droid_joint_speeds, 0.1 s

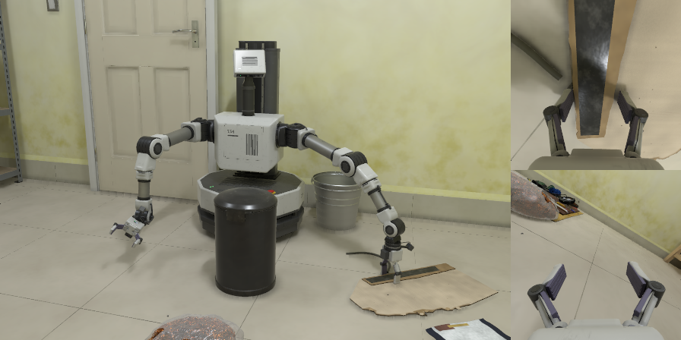R joints 91 14 85 159 -79 -28, 716 -330 174, 99 11 -8, 14 -85 50, 96. L joints 82 52 47 11 -38 -112, 413 730 14, 1 0 -100, 79 61 1, 74. Torso joints 11. Camera 2243 675 930, -93 -27 -25, -28 96 1

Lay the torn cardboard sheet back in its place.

[0.00, 0.00, 0.00, 0.00, 0.00, 0.00, 0.00, -0.12, -0.03, -0.16, 0.16, -0.15, -0.07, 0.34, -0.001]
